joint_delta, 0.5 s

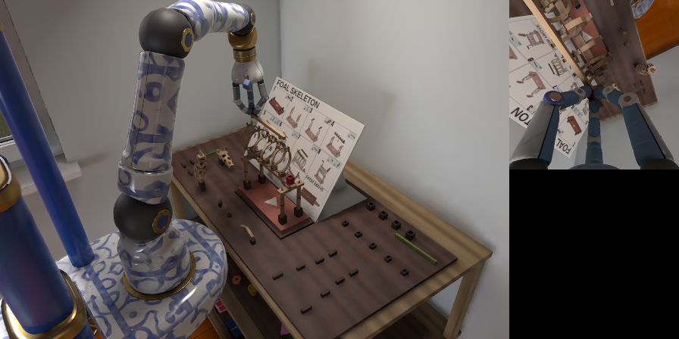R joints -17 21 12 86 -7 72 -82, 495 206 317, 5 -1 -100, -38 92 -3, 6, tips 0 -13 146, 7 4 146, -11 6 147. Torso joints 508. Base. Camera -122 -633 833, 48 66 -57, 78 -62 -6

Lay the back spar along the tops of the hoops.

R492506501512488495503494t500505498i498499499m505494497 B500500500
